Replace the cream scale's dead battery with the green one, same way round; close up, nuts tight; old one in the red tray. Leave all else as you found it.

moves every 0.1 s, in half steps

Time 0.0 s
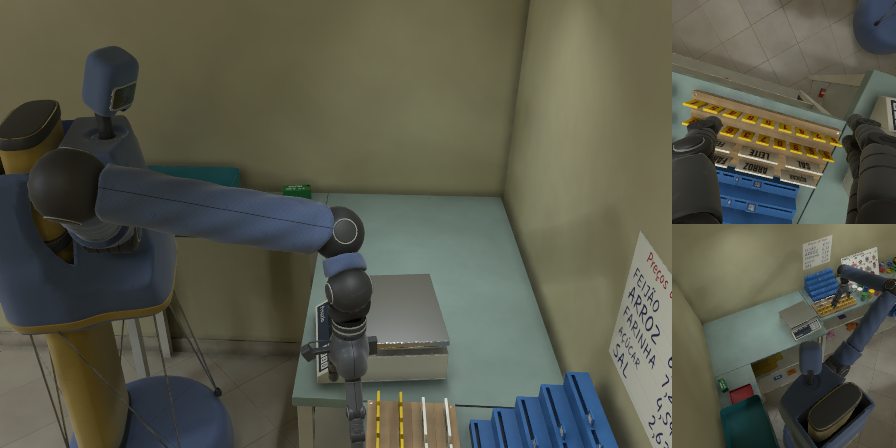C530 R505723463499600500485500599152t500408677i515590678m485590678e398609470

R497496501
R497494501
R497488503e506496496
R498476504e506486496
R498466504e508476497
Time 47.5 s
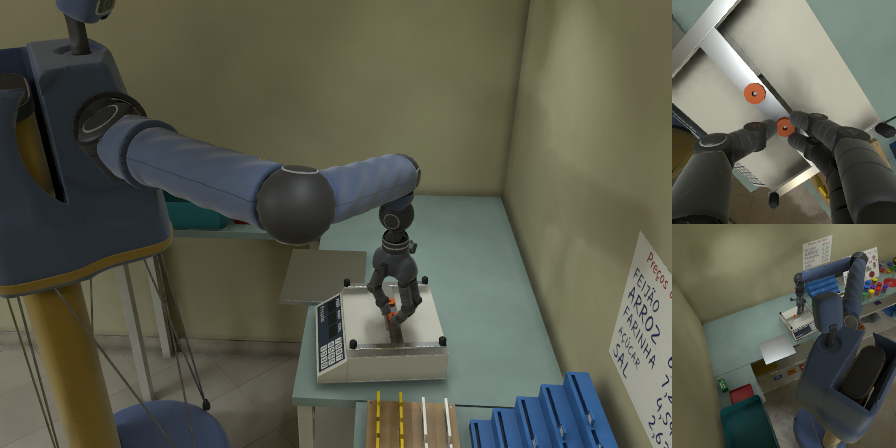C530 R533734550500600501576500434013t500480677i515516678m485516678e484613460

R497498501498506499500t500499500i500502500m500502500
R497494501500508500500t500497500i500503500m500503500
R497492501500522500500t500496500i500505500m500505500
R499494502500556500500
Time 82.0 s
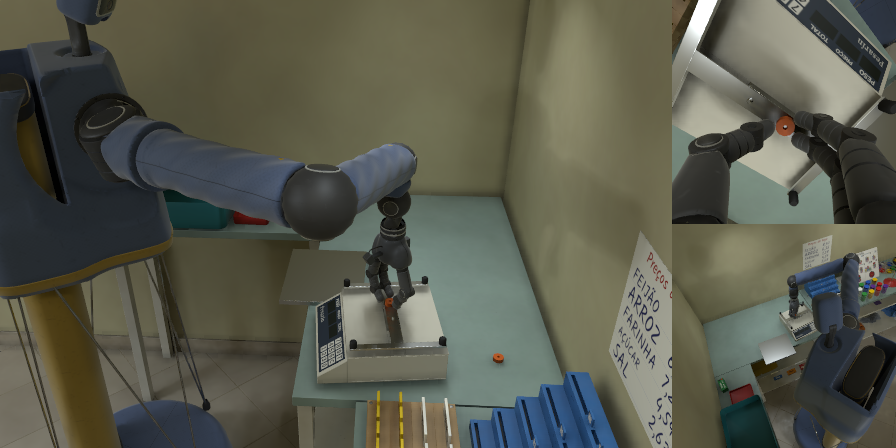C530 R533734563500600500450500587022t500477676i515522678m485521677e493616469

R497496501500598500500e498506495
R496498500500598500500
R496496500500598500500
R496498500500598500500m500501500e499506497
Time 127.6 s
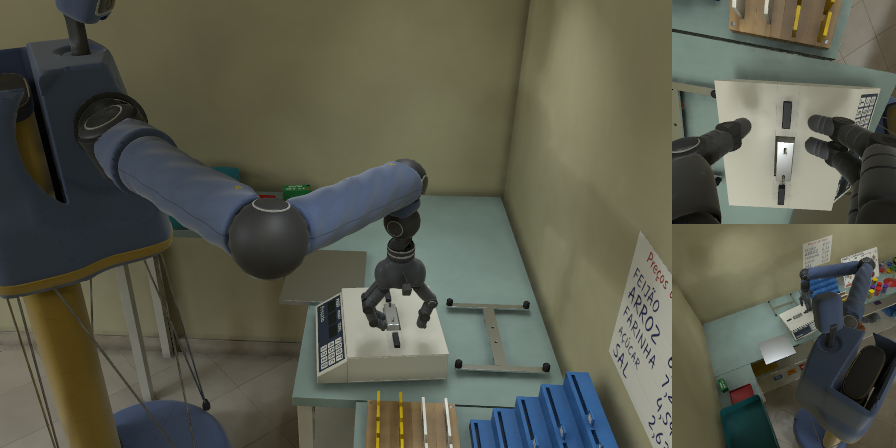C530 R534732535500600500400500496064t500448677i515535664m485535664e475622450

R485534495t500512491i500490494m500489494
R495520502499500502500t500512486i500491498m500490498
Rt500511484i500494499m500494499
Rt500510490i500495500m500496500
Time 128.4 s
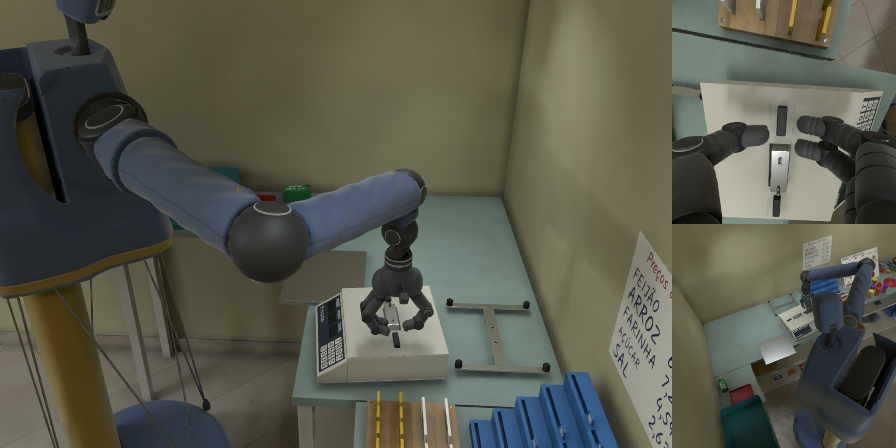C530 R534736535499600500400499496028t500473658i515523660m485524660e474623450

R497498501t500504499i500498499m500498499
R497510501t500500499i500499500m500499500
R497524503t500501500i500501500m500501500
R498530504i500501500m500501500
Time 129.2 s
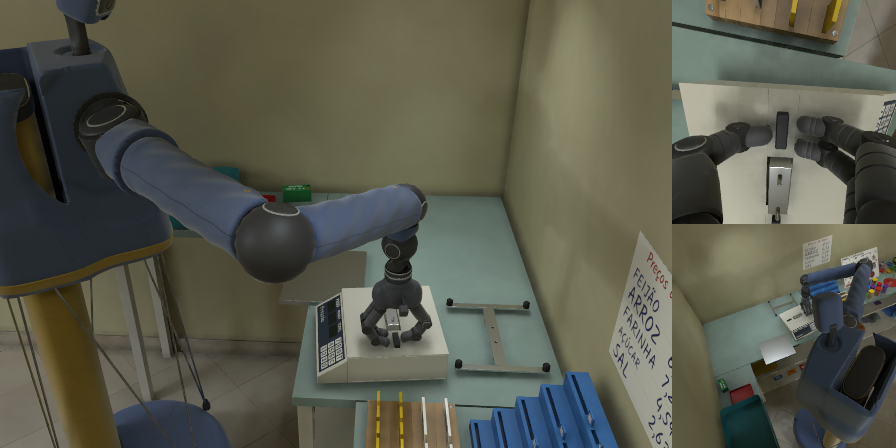C530 R534745536499600500400499496025t500475658i515523660m485523660e476624451

hold
R497498501
hold
Rt500503500i500497500m500497500
Rt500505500i500495500m500495500
hold
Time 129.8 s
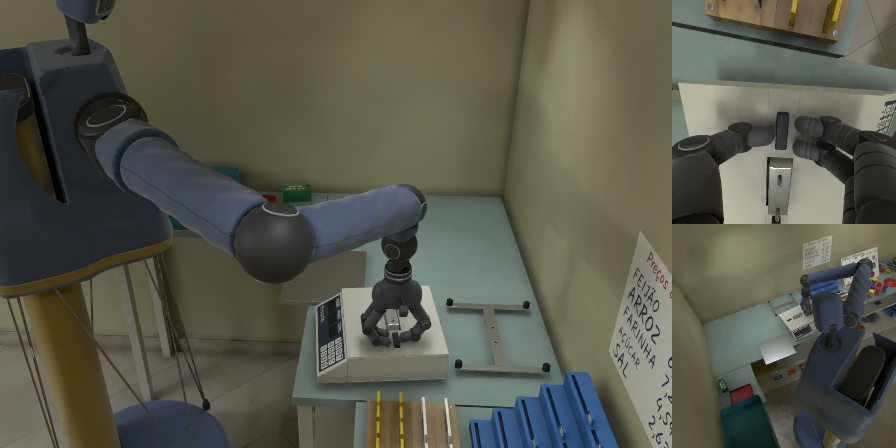C530 R534745536499600500400499496019t500479658i515520660m485520660e476625451

Rt500503500i500496500m500495500
Rt500498500i500496500m500496500
Ri500496500m500496500
Ri500496500m500496500
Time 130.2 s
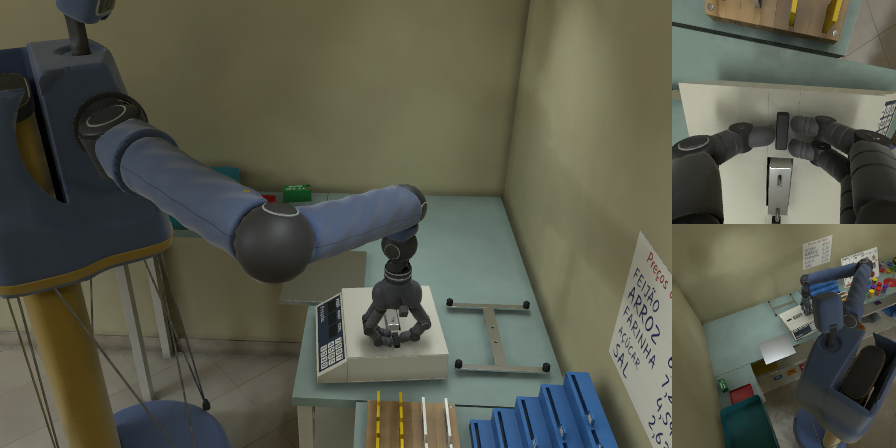C530 R534745536499600500400499496015t500478658i515515659m485515660e476625451

Ri500496501m500496501
Ri500496501m500496501
Rt500501500i500501500m500501500
Rt500511496i500494496m500494496
Rt500520489i500486491m500486491
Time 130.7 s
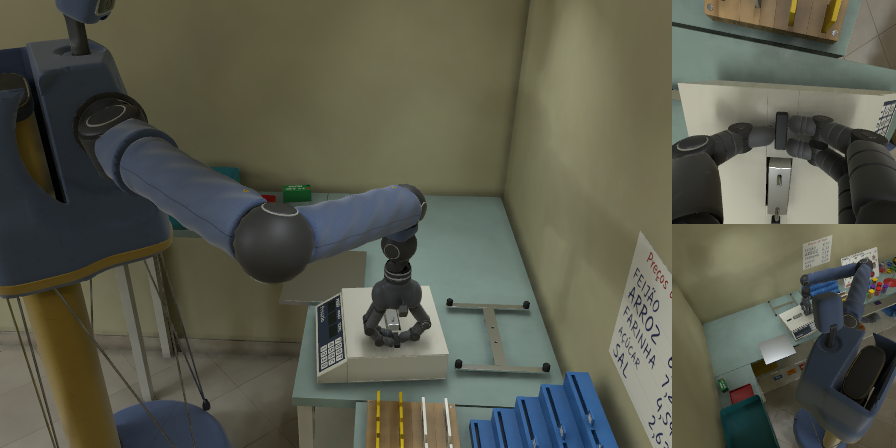C530 R534745536499600500400499496011t500480658i515513659m485513660e476625451

Rt500526482i500479486m500479486
R497492501t500524483i500479487m500479487
R497486501t500525484i500478487m500478487
R497482501
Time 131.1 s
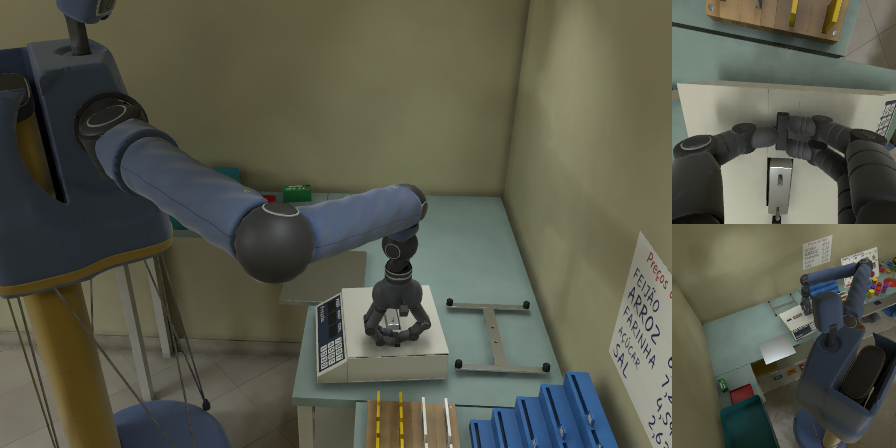C530 R534744536499600500400499496007t500482657i515512659m485512659e476624451

R496478500
R496466500
R498450504e491488492
R500430515
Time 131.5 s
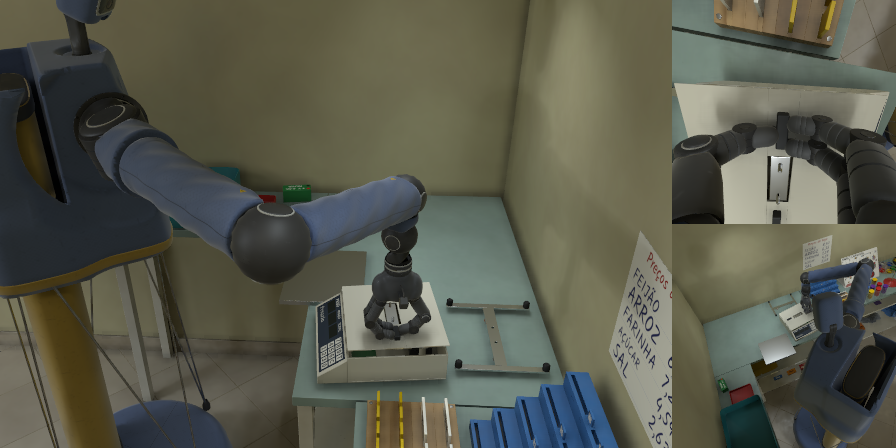C530 R534738535500600500400500496007t500482658i515512659m485512660e475623450

R506418531501502498500
R515440561
R524472589500504500500
R531492608e581466579
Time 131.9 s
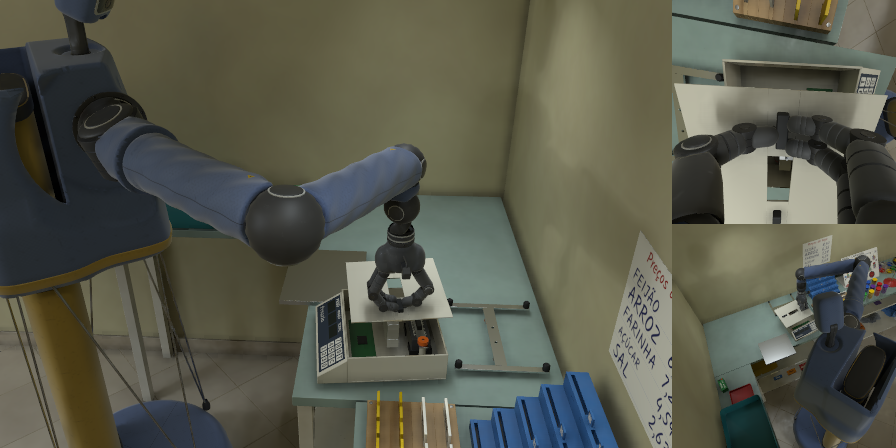C530 R537727547501600500400501497007t500482658i515512659m485512660e483618458

R531496609501504503500e578468582
R529494609502504501500e573476587
R526494605503504499500e564480583
R528494606m500477485e561484586
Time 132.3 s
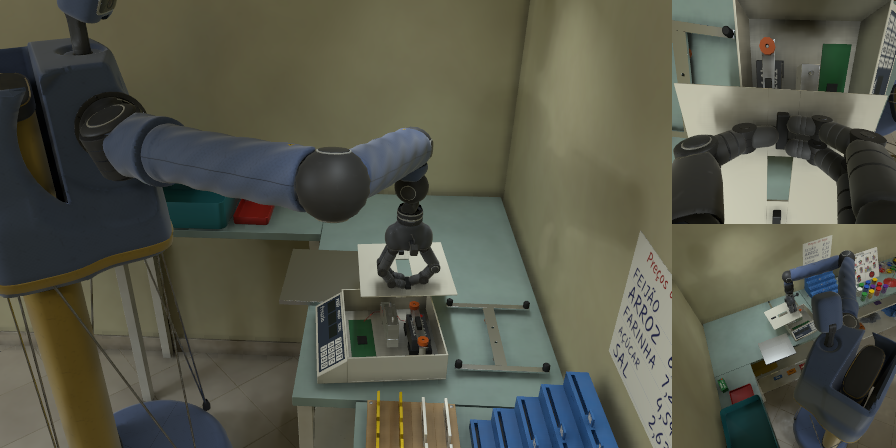C530 R543727570499600499400499500007t500482658i515512659m485512660e499611477

R530494607503504499500
R529496609
R530498607503504499500
R529506604
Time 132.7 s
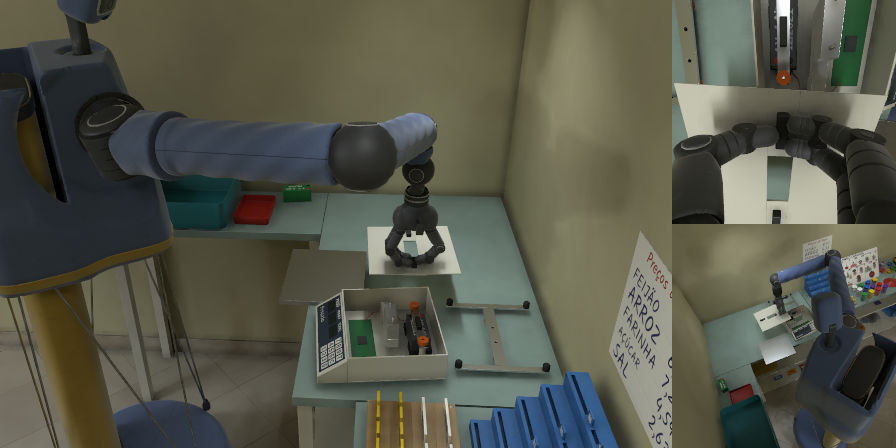C530 R550727593499600499400499503007t500482658i515512659m485512660e512609498

R526520601501504498500e544508594
R523542591501504498500e541520592
R520564579e534536578
R515580555503502499500e524544559
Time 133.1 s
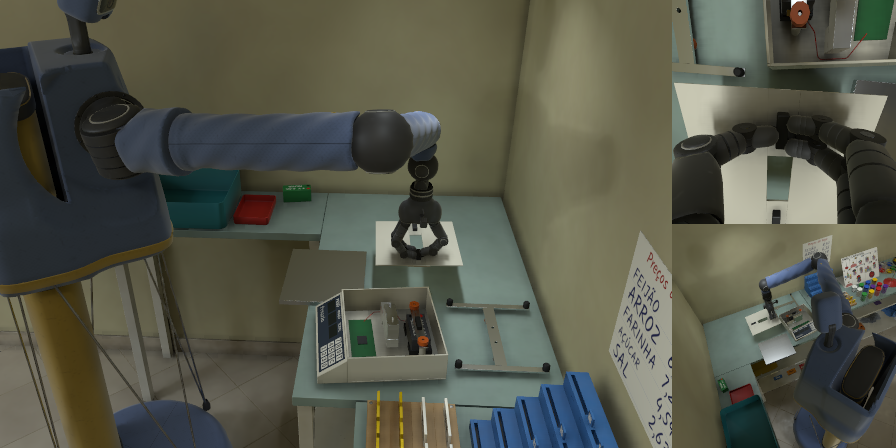C530 R555736613499600499400499505007t500482658i515512659m485512660e520612519

R510586533
R503580514
R498572505503500497500
R498558499
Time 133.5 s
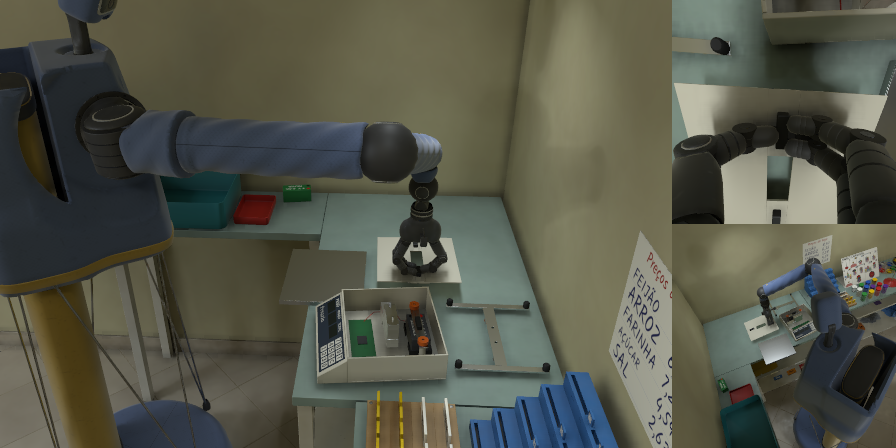C530 R557754618499600499400499506007t500482658i515512659m485512660e523622526

R498548499
R498534499
R496524498
R496510498
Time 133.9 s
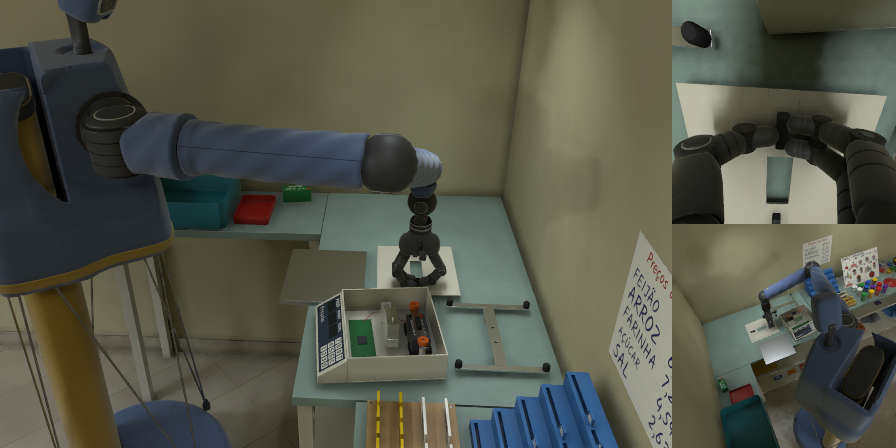C530 R557763618500600500400500506007t500482658i515512659m485512660e523627527

R497500501
hold
hold
Rt500515491i500487493m500486492
Rt500501499i500498499m500498499
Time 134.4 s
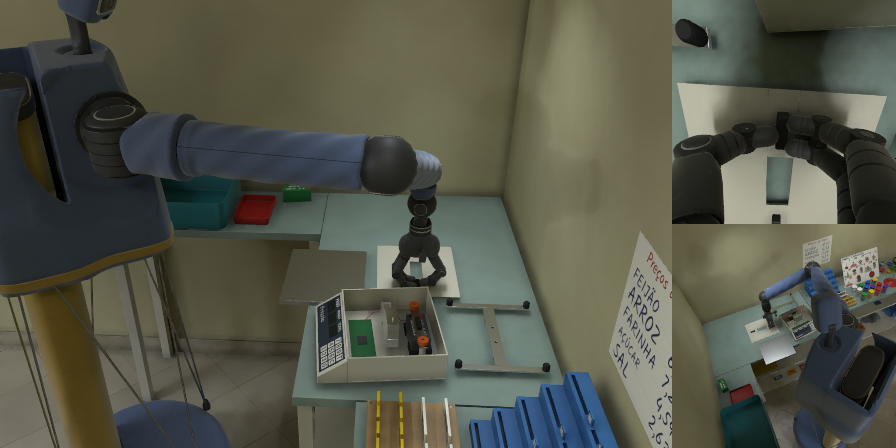C530 R557764618500600500400500506007t500482658i515512660m485512660e523627526

Rt500499500i500501500m500501500
Rt500498500i500503500m500502500
R497496501t500497499i500503499m500503499
Rt500494499i500508499m500509499
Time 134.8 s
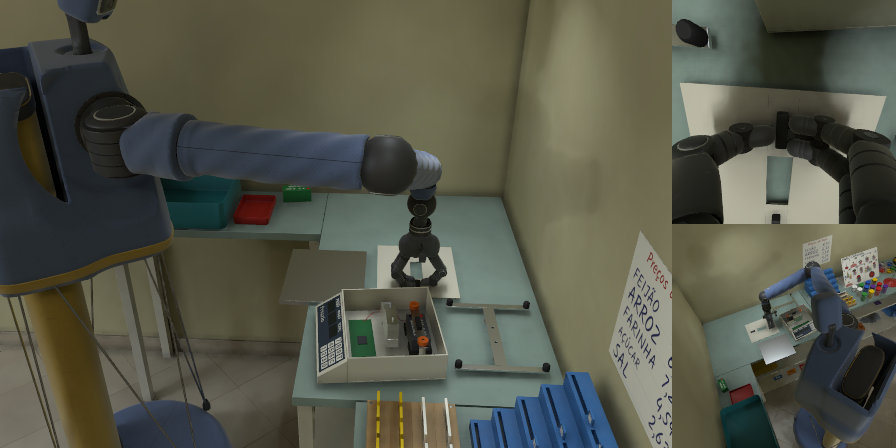C530 R557764618500600500400500506014t500478658i515515659m485515660e523627527

Rt500493500i500509500m500510500
Rt500497501i500507501m500507501
Rt500500501m500503500
hold
R497488501
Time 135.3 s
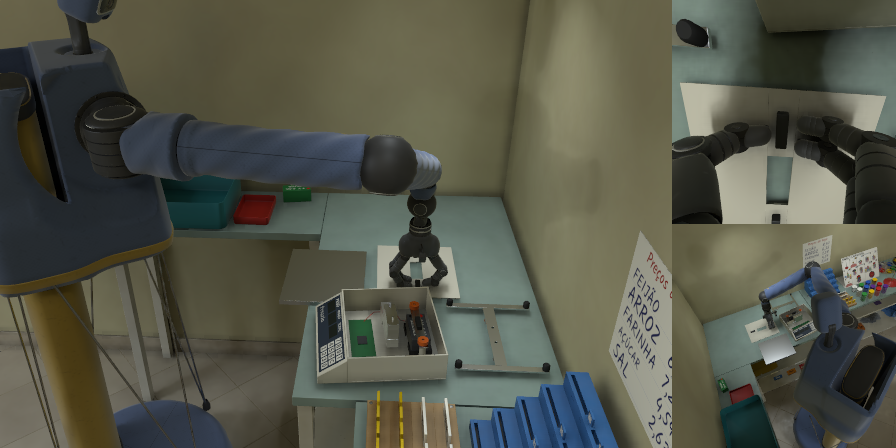C530 R557764618500600500400500506026t500474659i515523660m485523660e523627527

R497470501t500501500e500482500
R497452501
R497442501
R496452498
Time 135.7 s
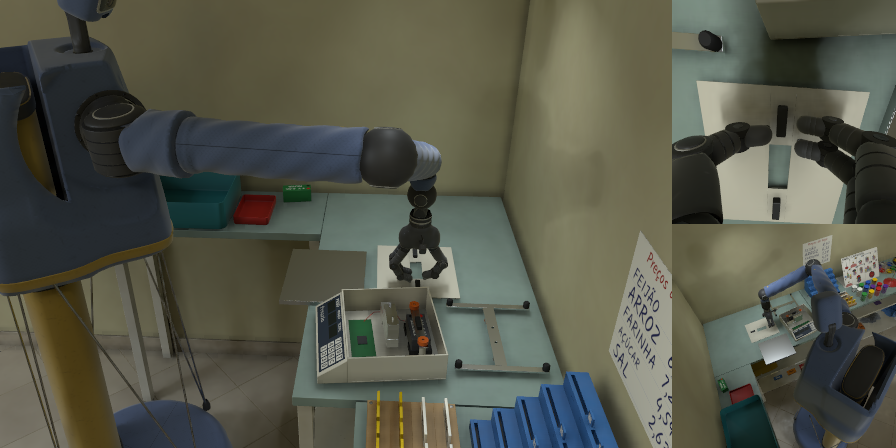C530 R557756618500600501400500506026t500475659i515523660m485523660e523622525

R498470499
hold
hold
hold
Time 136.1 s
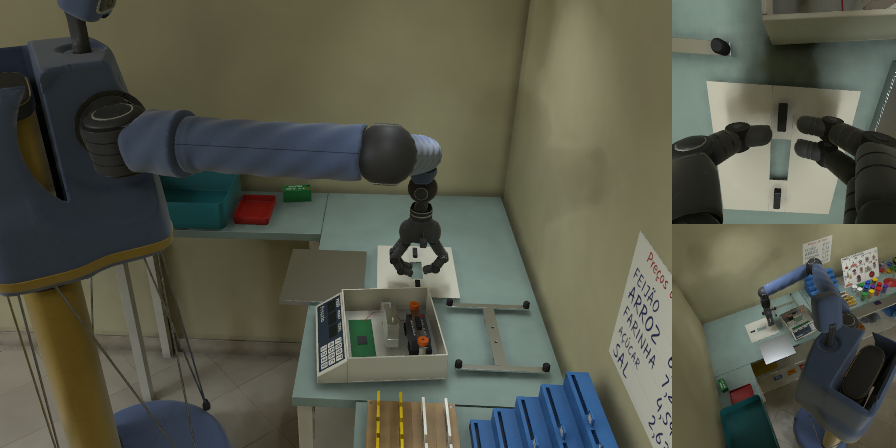C530 R557752617500600500400500506026t500475659i515523660m485523660e523621524

Rt500498502i500502502m500502502
Rt500486513i500515512m500514512
Rt500465520i500538520m500538520
Rt500449516i500556515m500556515
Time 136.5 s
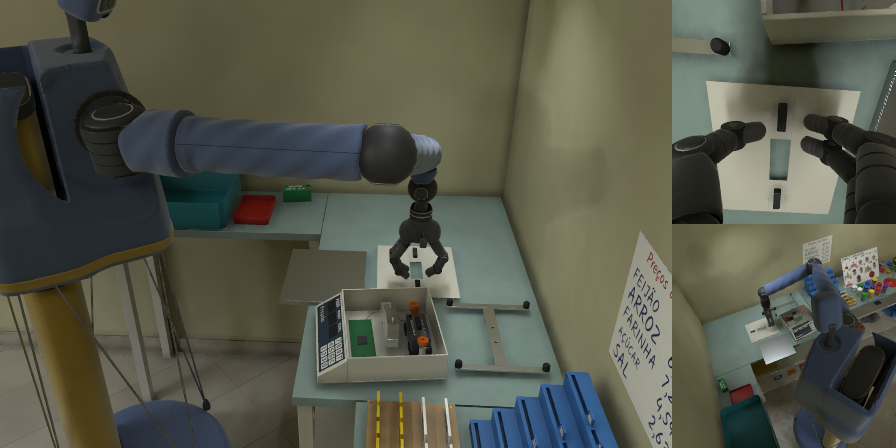C530 R557752617500600500400500506057t500460672i515540673m485539673e523621524

Rt500451505i500550505m500550505
Rt500468498
Rt500484497i500512498m500513498
Ri500504499
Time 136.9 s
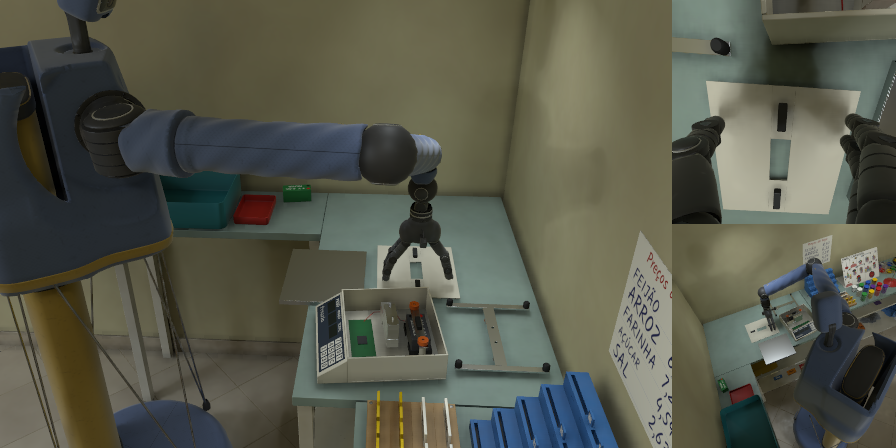C530 R557752617500600500400500506152t500410677i515589679m485589678e523621524

hold
R497480497500504500500t500511500i500493500m500492500
R497446488500514500500t500512500i500488500m500488500
R495416472500522500500t500511499i500489499m500489499
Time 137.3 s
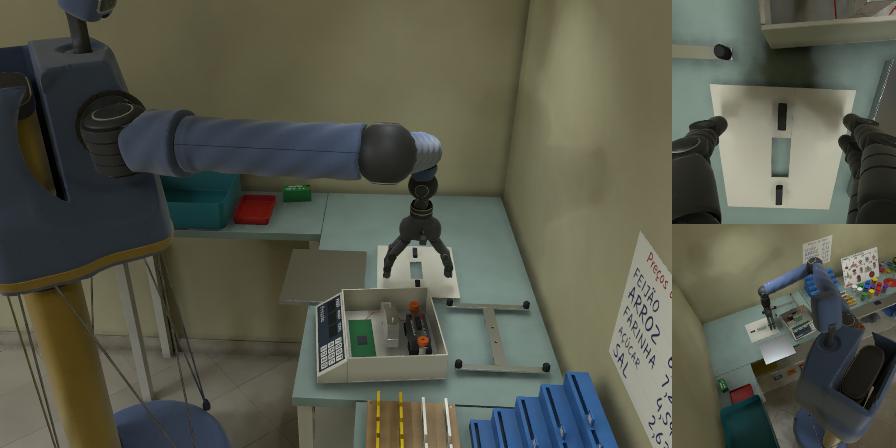C530 R557748616500600500401500510142t500418677i515583679m485583679e522619522

R493400447500526500500t500508499i500490499m500490499e477454444
R491408422498532499500t500507500i500489500m500489500e467462420
R489432401499540502500t500506500i500488500m500488500e460484406
R487460385499550502500t500506500i500488500m500488500e455498399
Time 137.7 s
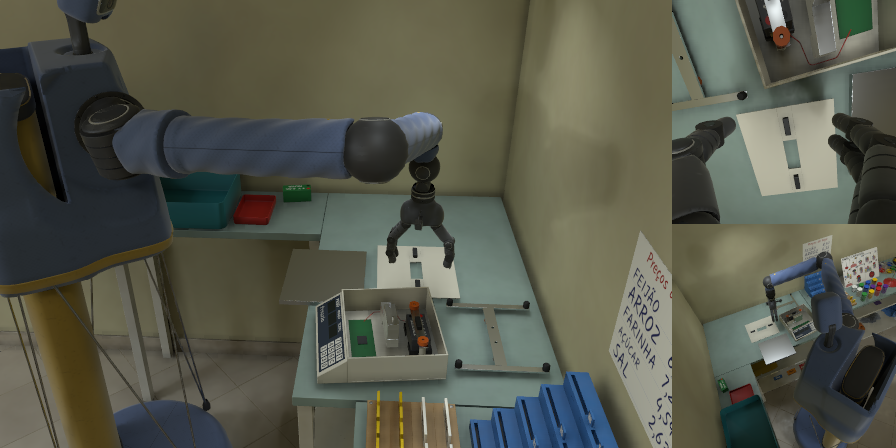C530 R555730601501600501406500533119t500427677i515569678m485569678e515611505

R487482376499554502500t500506500i500489500m500488500e450512400
R487492376499556502500t500507500i500488500m500488500e446518400
R487496376499558502500t500508500i500488500m500488500e441516404
R487498376497558501500t500509500i500488500m500488500e439506410
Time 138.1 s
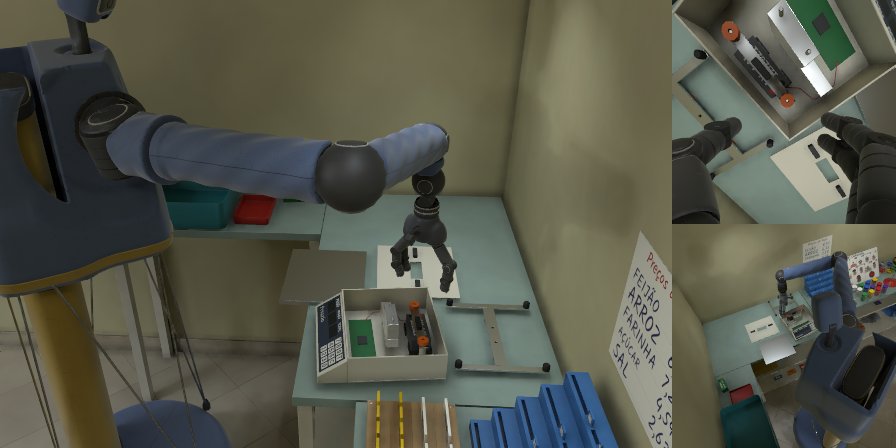C530 R554728575500600501427499569096t500435677i515554678m485554678e503614483

R485498380497554501500t500509500i500488500m500488500e439502419
R487496390498550499500t500509500i500488500m500488500e441506426
R488496399498548499500t500509500i500488500m500488500e444516434
R490504413500542500500t500509500i500488500m500488500e452524446
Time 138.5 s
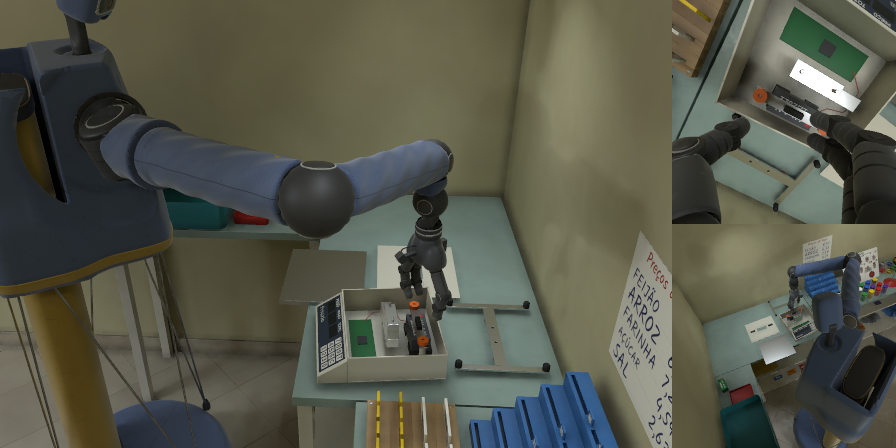C530 R552728550500600500458500591071t500446677i515540678m485540678e490615465

R493516431499534502500t500511500i500488500m500488500e466522463
R494526454497524501500t500512500i500488500m500488500e482516481
R496532479498516499500t500512500i500495500m500495500
R496526494498508499500t500512500i500496500m500496500
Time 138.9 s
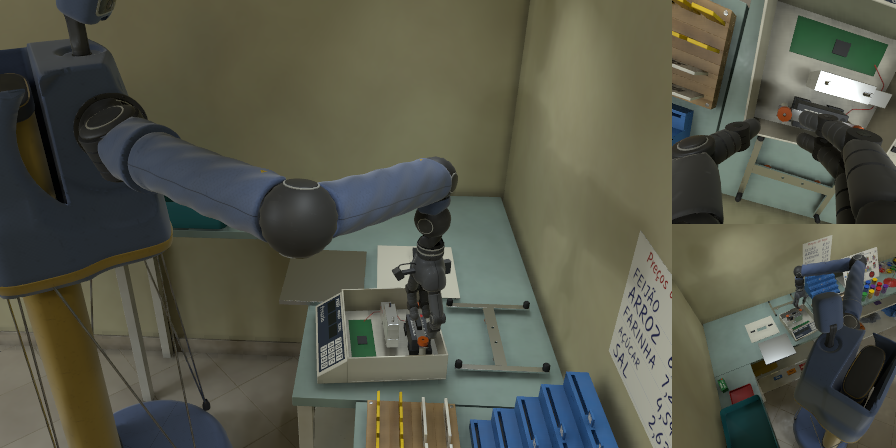C530 R551733540500600500477500597044t500460677i515527678m485527678e485619460

R496512498500504500500t500512500i500498500m500498500
R497500501t500501500i500497500
Rt500504499i500495499m500495499
Rt500502500i500499500m500499500
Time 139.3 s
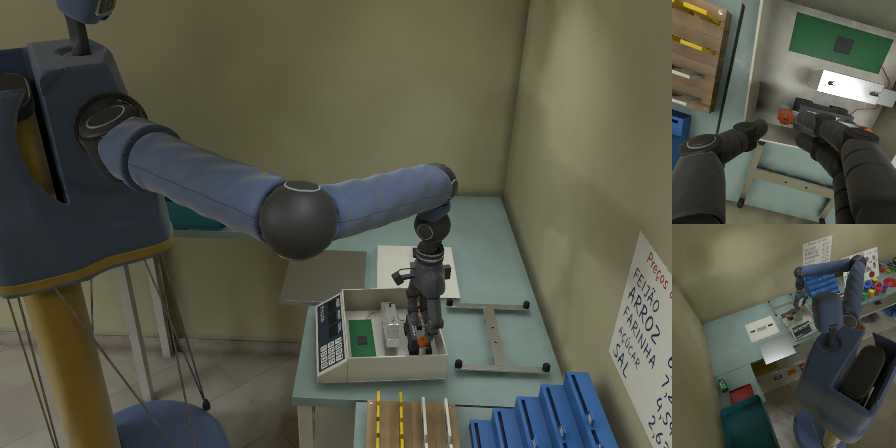C530 R551735539500600500479500598034t500468677i515524678m485525678e485619459

R497504501t500507499i500497499m500497499
R497520503t500502500i500502500m500502500
R497532503t500502500
R497534503
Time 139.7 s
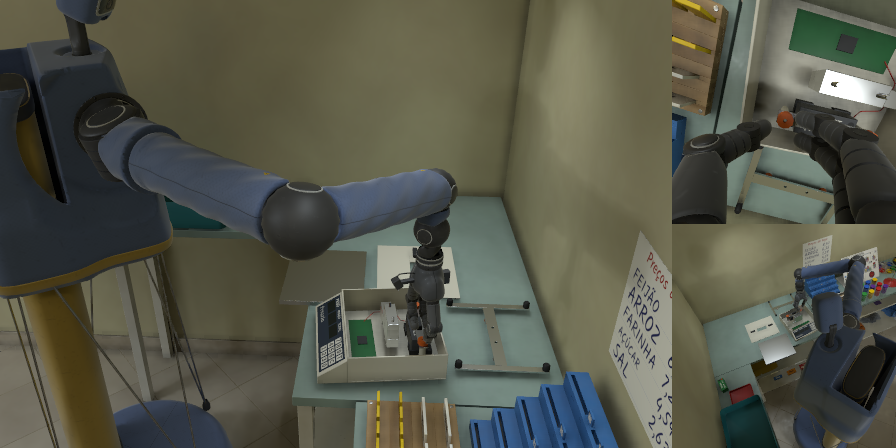C530 R551740540499600500479500598029t500473676i515524678m485524678e486620460

R496530500
R497522501499500497500
R497512501
R497504501
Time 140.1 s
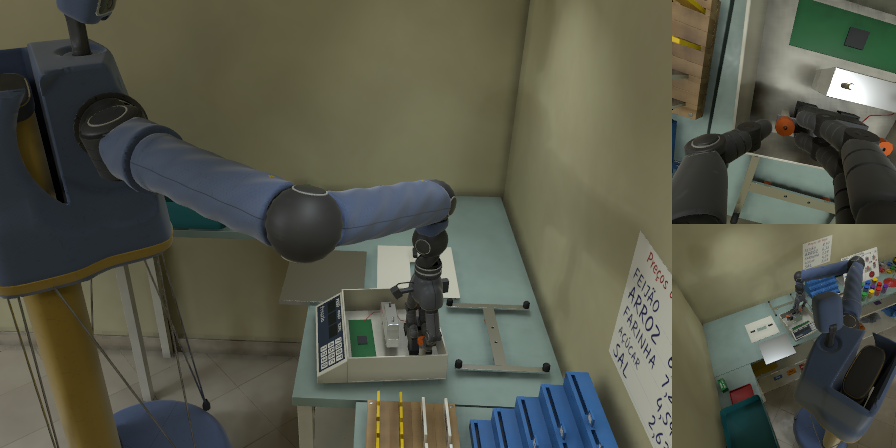C530 R551745540500600499479501598029t500473676i515525678m485525678e487622461

hold
hold
R497496501500498500500t500503500i500497500m500498500
R497496501500494500500t500504500i500496500m500496500
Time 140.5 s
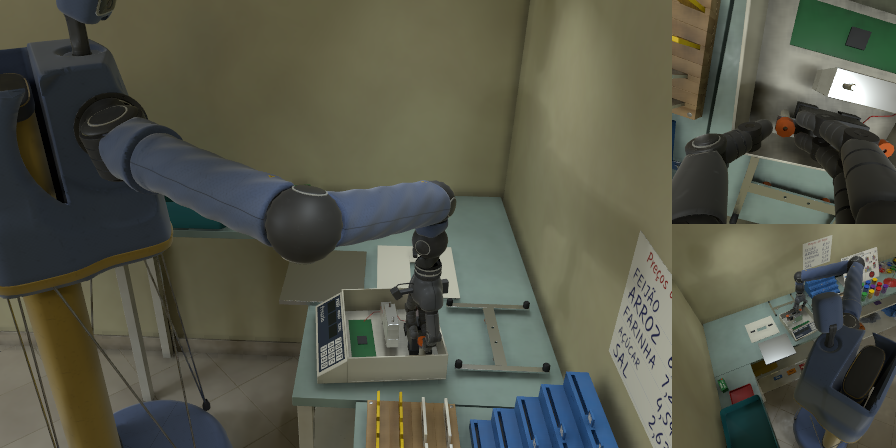C530 R551746540500600499477501597026t500475676i515524678m485524678e487622461

R497496501500492500500t500504500i500496500
R497496501500492500500t500504500i500496500m500496500
R497496501500490500500t500504500i500496500m500496500
R497496501500484500500t500504500i500496500m500496500e503496503
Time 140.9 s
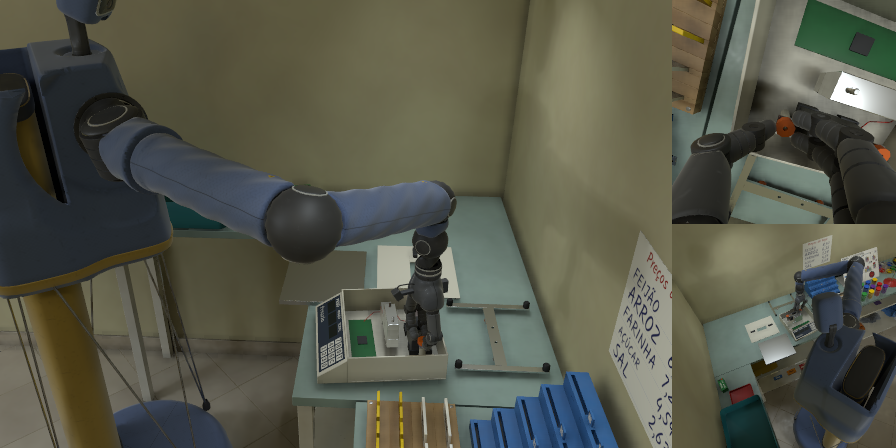C530 R551745539500600499470500596017t500479677i515519678m485519678e487622461

R497498501500466500500t500502499i500499500m500500499
R499498502500444500500t500507497i500496498m500497498
R498496504500424500500t500513494i500492496m500492497
R498496504500412500500t500515494i500490496m500490497e502492501
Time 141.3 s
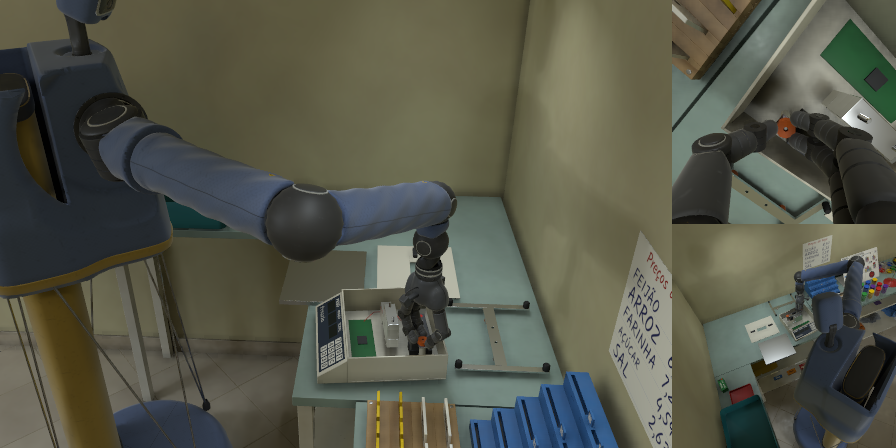C530 R551746539500600500432500573013t500481675i515516677m485517676e487621461

R498496504500404500500
R498494505498402499500t500515494i500490497m500491497
R498496505498408499500m500490497e502496501
R497496503500444500500
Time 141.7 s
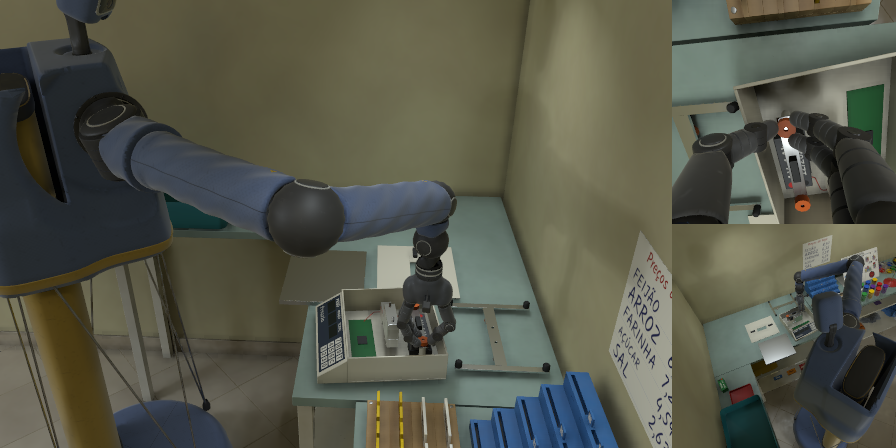C530 R552746540500600499401500516012t500482675i515516677m485517677e488620462

hold
R497496503
hold
Rt500510496i500493497m500493497
R497494503500502500500t500503499i500498499m500498499
R496490500500504500500t500499500i500501500m500501500
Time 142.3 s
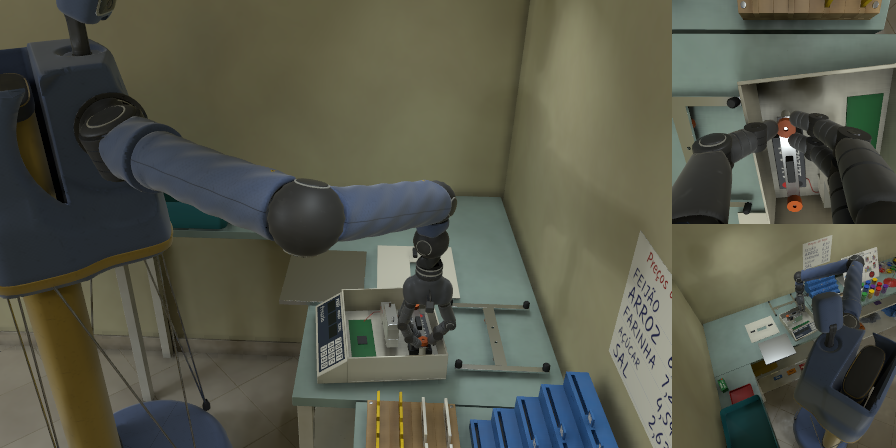C530 R551746540500600500401500513013t500481676i515516677m485517677e488620462

R496488500500508500500t500498500i500502500m500502500
R497488501501518498500t500498500i500503500m500503500
R497492501501550498500m500502500
R496496500500580500500t500498500i500503500m500502500e502504501
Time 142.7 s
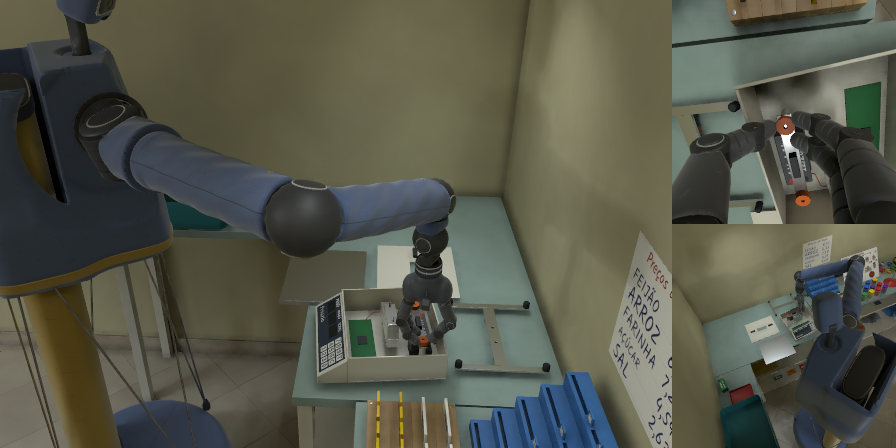C530 R551744540501600500405501530018t500479676i515519677m485520677e487620461

R496498498500594500500i500503501m500502501
R498498499500596500500t500498501i500503501m500502501
R496498500502596501500m500502501e501506503
R496496500502596501500
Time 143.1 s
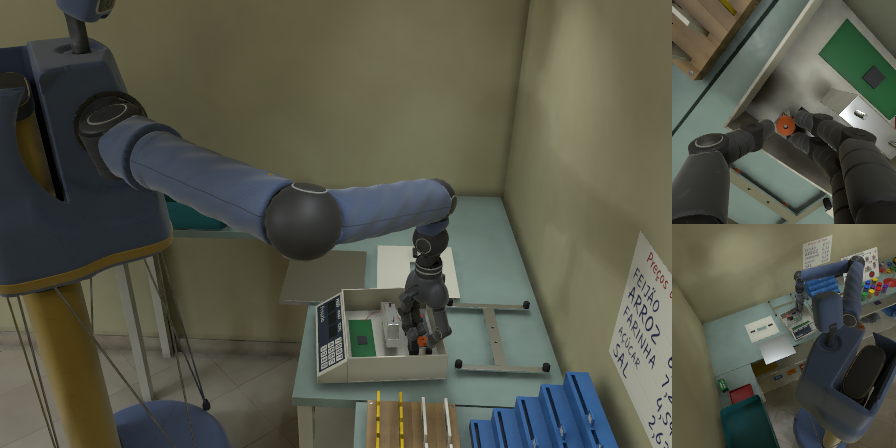C530 R551744539500600500447500585023t500476677i515522678m485522678e487621461

R496496500500596500500t500499500i500501500
R496496500500598500500m500501500
R496498500500596500500e499504497
R497498503501596498500
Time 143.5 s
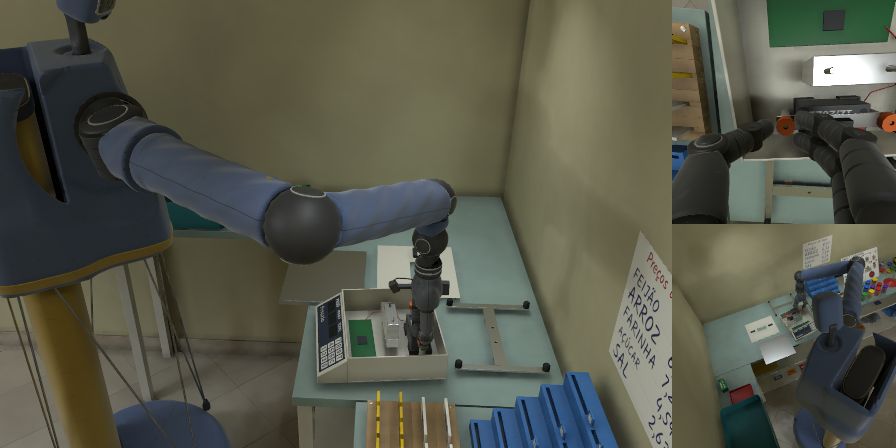C530 R551744539500600500515500599025t500476677i515523678m485523678e486622461

R495500502500596500500
R496502500500572500500
R497498501500534500500
hold
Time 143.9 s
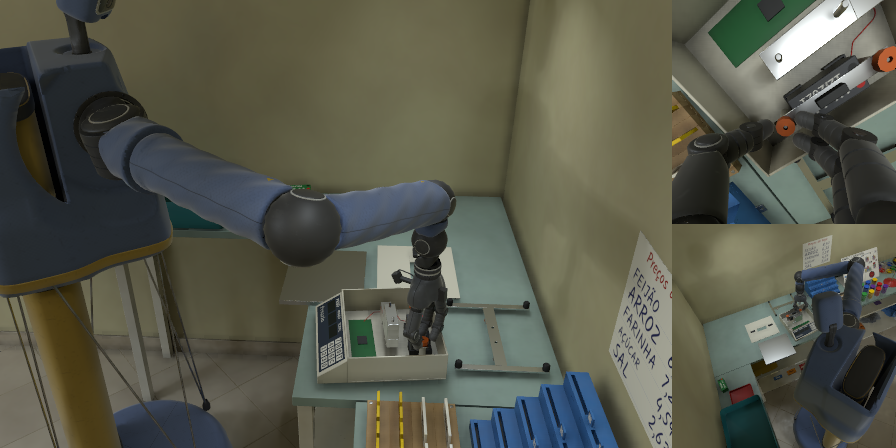C530 R551745539500600499561500579025t500475677i515523678m485523678e486623460

hold
Rt500501500i500499500m500499500
R499496502501498498500t500505500i500495500m500495500
R499498502501496498500e501496503
R497498501500494500500t500502500i500499500m500499500
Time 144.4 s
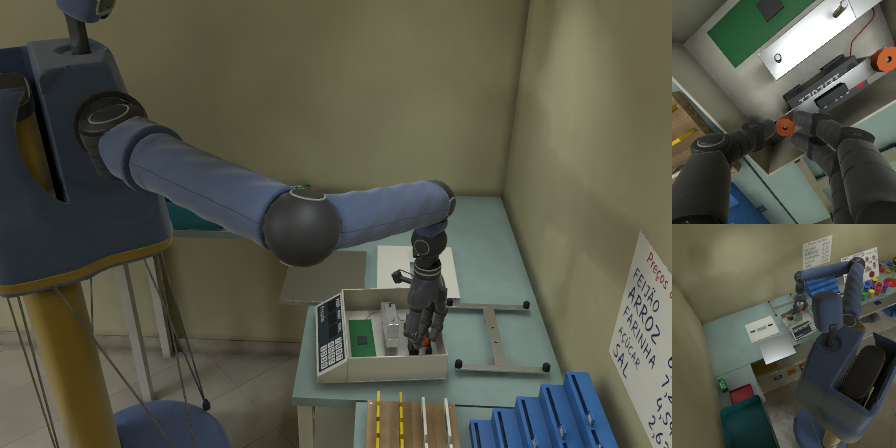C530 R551745540500600500560500580018t500479677i515519678m485519678e486623460

R497496501500490500500t500502499i500499499m500499499
R497496501500488500500t500507497i500496498m500496498
R497496501500486500500t500511495i500492497m500493497
R499496502500480500500m500493498
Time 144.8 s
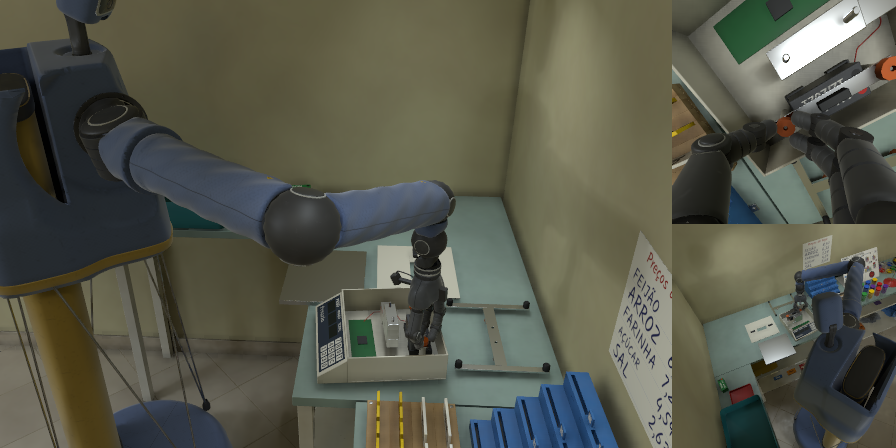C530 R551745539500600500553500585015t500480676i515518677m485518677e486623461

R499496502500470500500t500510496m500493498
R499496502500444500500
R499496502500418500500t500509497e502494501
R499498502498404499500t500507498i500497499m500497499
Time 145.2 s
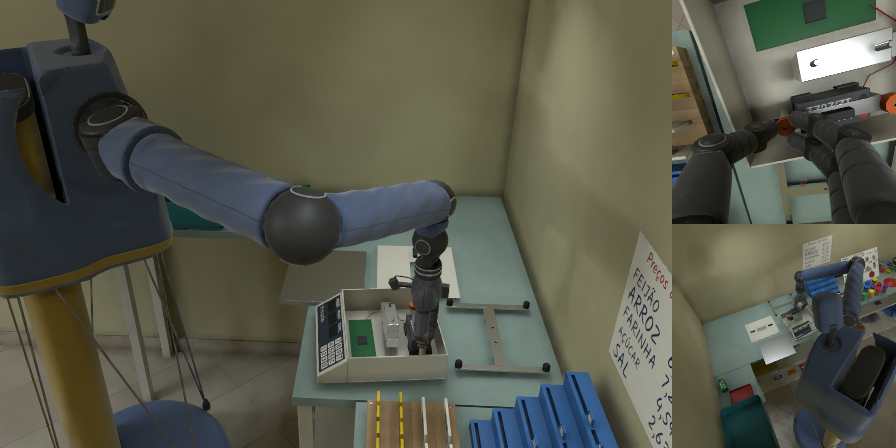C530 R551745539500600500517500599010t500482675i515515676m485515676e486622461

R499498502498402499500t500502500i500501501m500501500
R498498504500402500500t500500501e503498503
R498498504500402500500t500501500
R500500504501402498500
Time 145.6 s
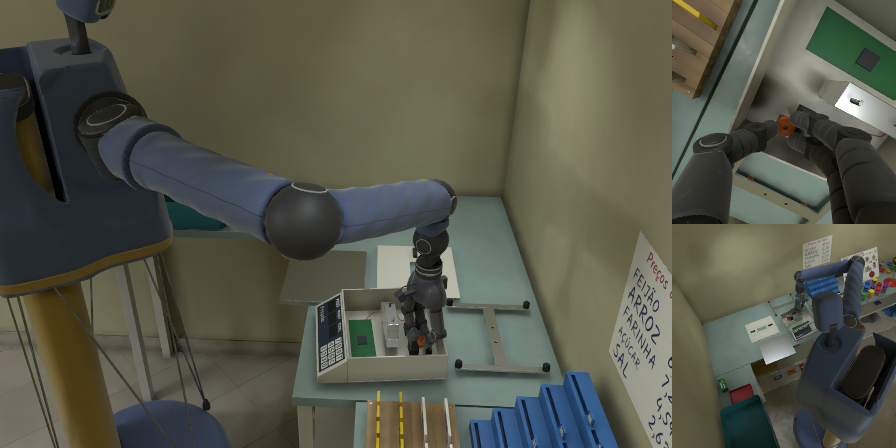C530 R551745539500600500448500586012t500482676i515516677m485516676e487621461

R498500504501400498500e504494506
R498500504498400499500
R498498504498402499500
R498500504500402500500i500499500
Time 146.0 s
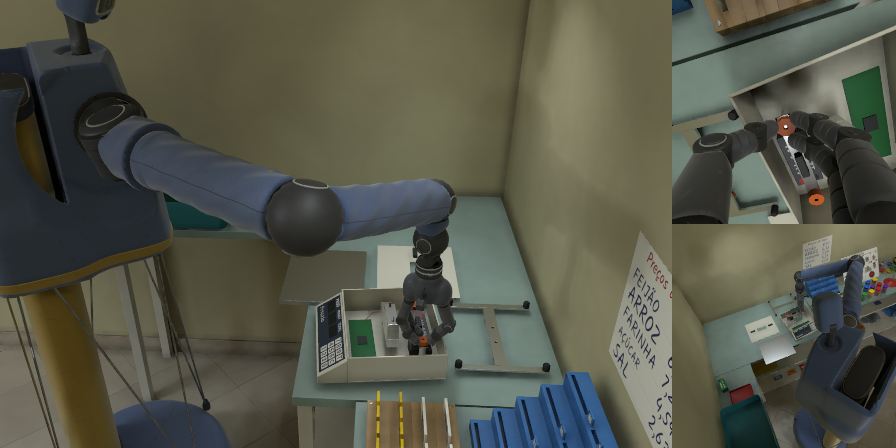C530 R551745540500600500405500530012t500482676i515517677m485516676e487620462

R497500503500402500500e503492503
R497498503498400499500
R496498505498402499500
R496500505500402500500i500497499
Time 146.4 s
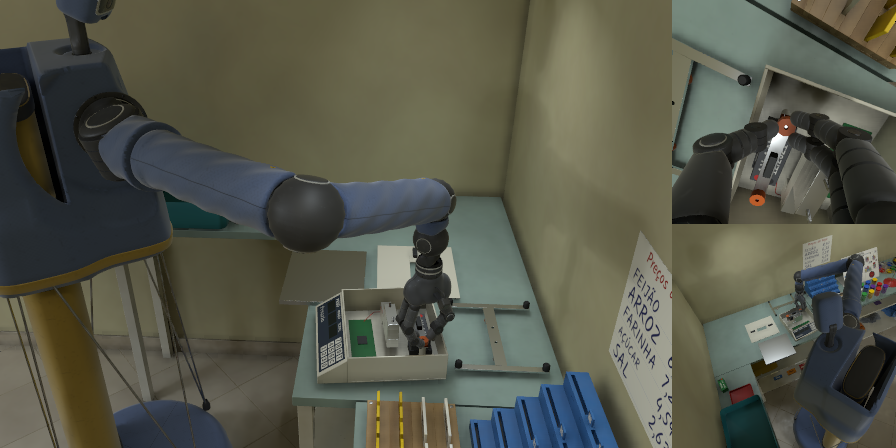C530 R551745540500600500408500460012t500482675i515517678m485516676e488618463

R497500503500402500500e503494503
R495500502500402500500
R495498502500402500500
R496500500498402499500e503496503
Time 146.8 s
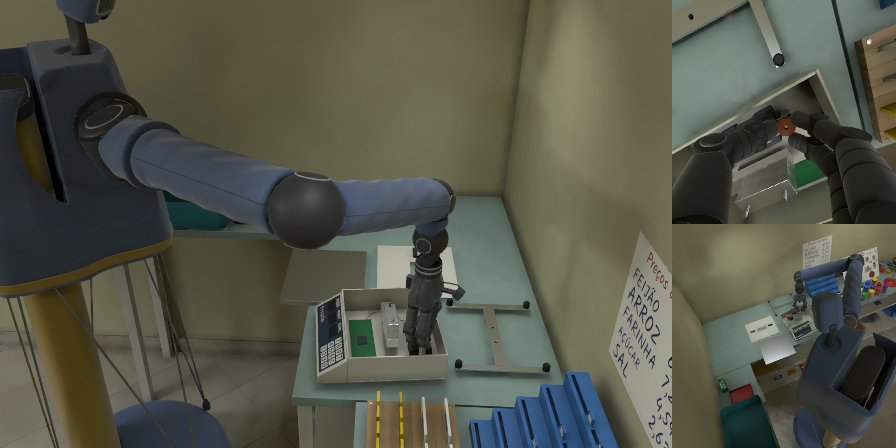C530 R551745541500600500458500409012t500482675i515517677m485516676e488617463

R496500500498404499500
R496498500500404500500
R496500500500402500500e500494500
R496500500500402500500
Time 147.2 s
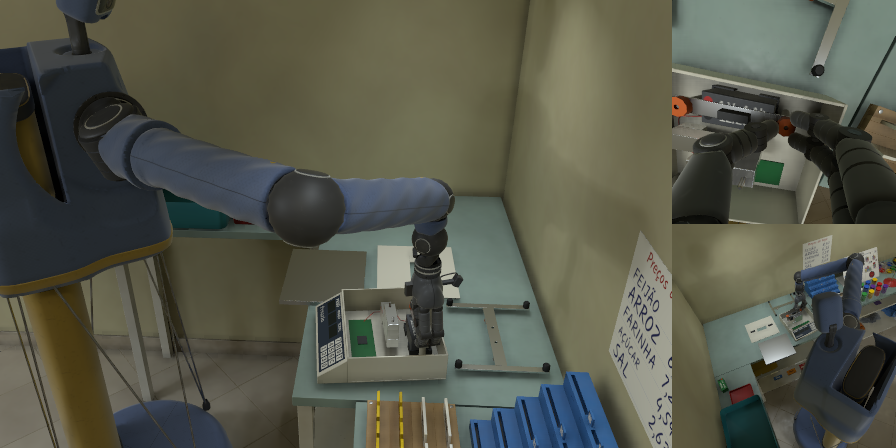C530 R551745541500600500527500404012t500482675i515517677m485516676e488616463

R496498500498410499500
R497500501498442499500
R497500501500478500500
hold
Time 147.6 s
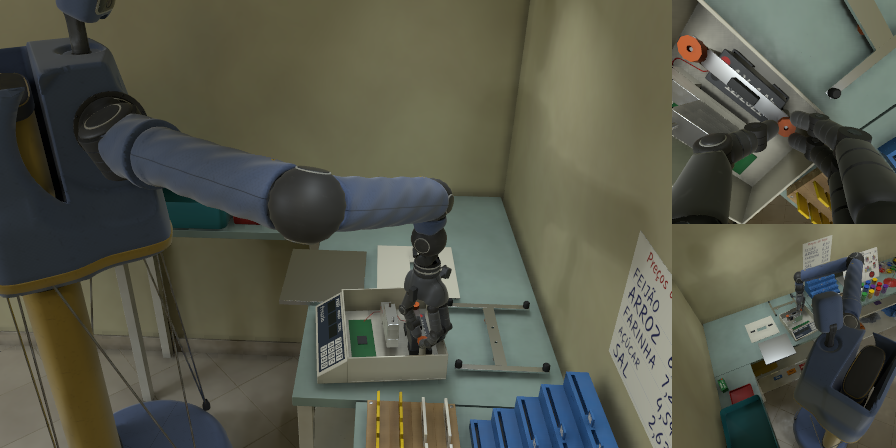C530 R550745540500600500566500425012t500482675i515517677m485516676e488615463

hold
R500500500500504500500
R500498500t500501500i500499500
R500496500501508498500t500499500i500501500m500501500e497512497
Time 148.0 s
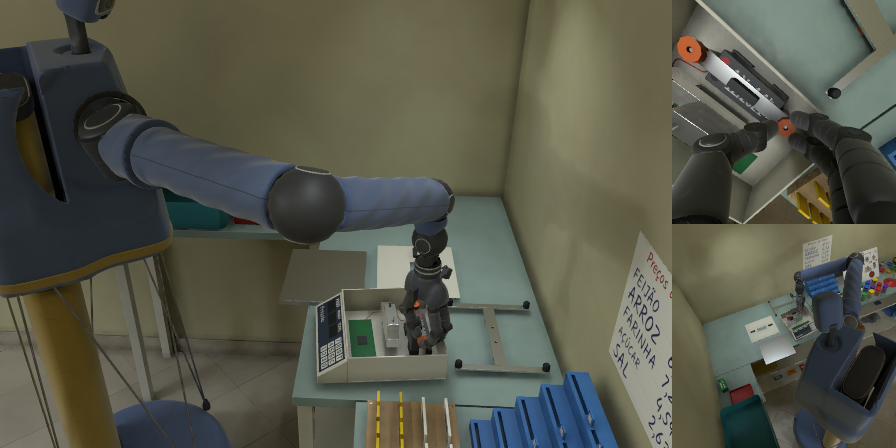C530 R551745540500600500565500424012t500482676i515517677m485516676e488615463

R498494499501516498500t500498500i500503500m500503500e494514493
R498494499500548500500t500497500i500504500m500504500
R499496502500580500500m500503500
R499496502500598500500m500501500
